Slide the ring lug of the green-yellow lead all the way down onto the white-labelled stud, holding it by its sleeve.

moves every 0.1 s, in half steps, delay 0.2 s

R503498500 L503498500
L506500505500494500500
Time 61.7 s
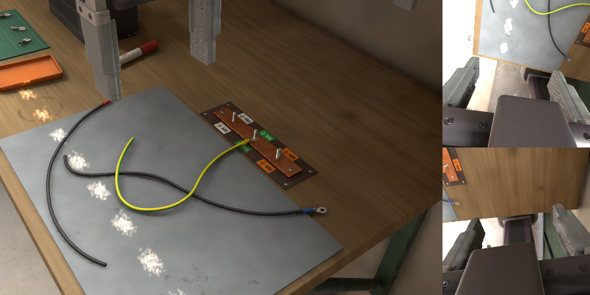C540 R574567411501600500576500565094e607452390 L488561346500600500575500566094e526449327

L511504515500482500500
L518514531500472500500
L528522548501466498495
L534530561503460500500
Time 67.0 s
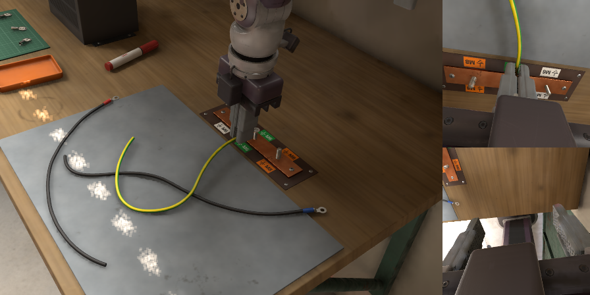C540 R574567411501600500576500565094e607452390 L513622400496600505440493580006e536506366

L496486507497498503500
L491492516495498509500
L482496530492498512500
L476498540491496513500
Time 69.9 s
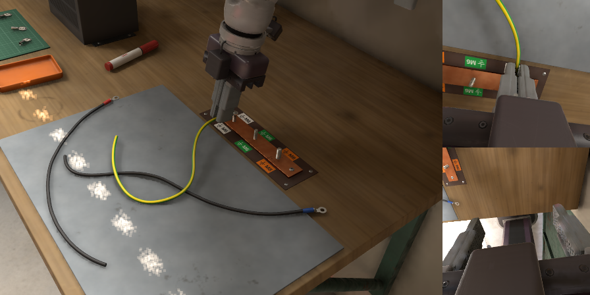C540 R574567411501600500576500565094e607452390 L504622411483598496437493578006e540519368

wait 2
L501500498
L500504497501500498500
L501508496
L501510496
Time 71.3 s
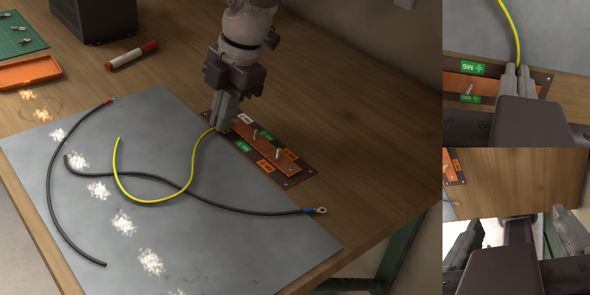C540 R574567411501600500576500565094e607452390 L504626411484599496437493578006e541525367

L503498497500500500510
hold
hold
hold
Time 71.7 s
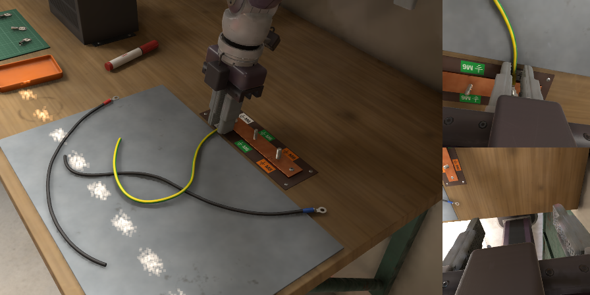C540 R574567411501600500576500565094e607452390 L504626411484599496437493578016e541526367

hold
L500492497
L500484497500500500506
L501474498
L503464497500500500526
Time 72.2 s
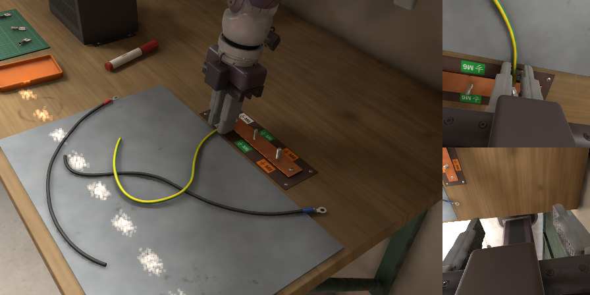C540 R574567411501600500576500565094e607452390 L504626411484599496437493578016e541525367

L504452498
L504444501500500500529
L512444505
L518450510498498499519
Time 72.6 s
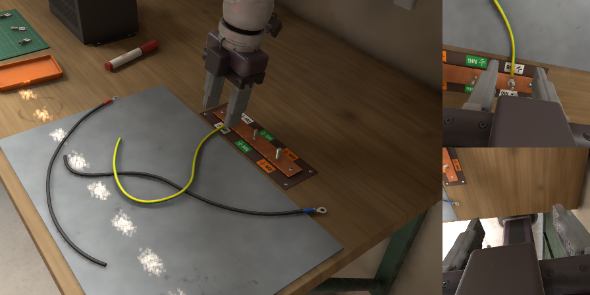C540 R574567411501600500576500565094e607452390 L504620411484599497437492578047e540515369

L518464510
L515478507
L507490504
L503496500
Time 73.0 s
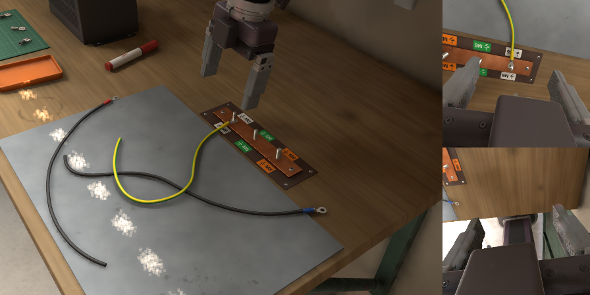C540 R574567411501600500576500565094e607452390 L507609413484599497437492577094e541505370

hold
hold
hold
hold
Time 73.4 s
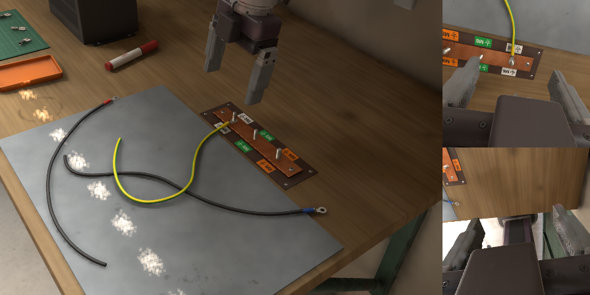C540 R574567411501600500576500565094e607452390 L508607414484599496437493577094e542504371

hold
hold
hold
L501498498
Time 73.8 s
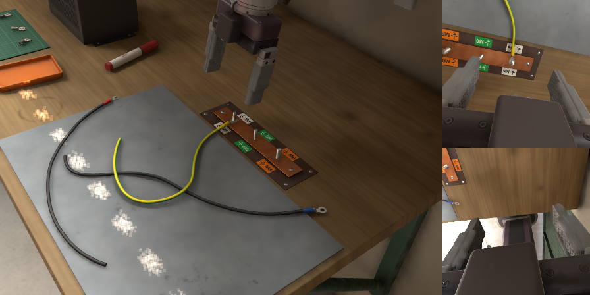C540 R574567411501600500576500565094e607452390 L508607414484599496437493577094e542504371

hold
hold
hold
hold
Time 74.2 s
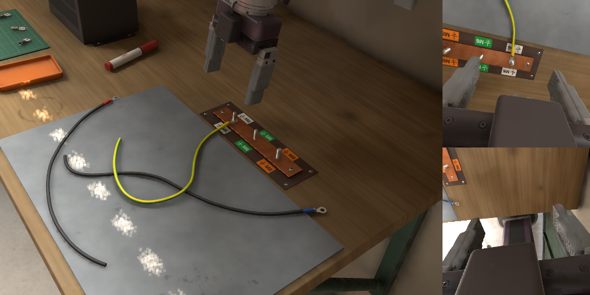C540 R574567411501600500576500565094e607452390 L508607414484599496437493577094e542504371

done
